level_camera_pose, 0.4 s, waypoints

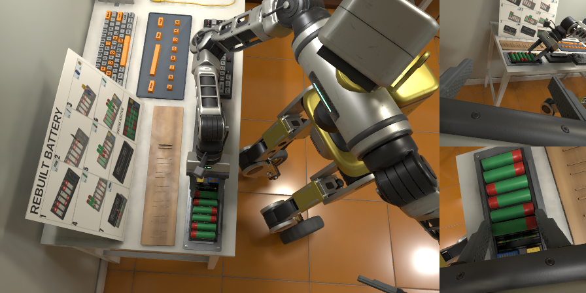R 8 1020 266, -4 82 -57, -100 0 7, 64. L 309 820 -22, -87 29 41, 41 -4 91, 110. Base. Camera 1059, 4 93 37, 100 -4 0
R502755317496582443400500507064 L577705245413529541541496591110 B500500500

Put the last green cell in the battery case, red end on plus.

R502757317496582443400500506056
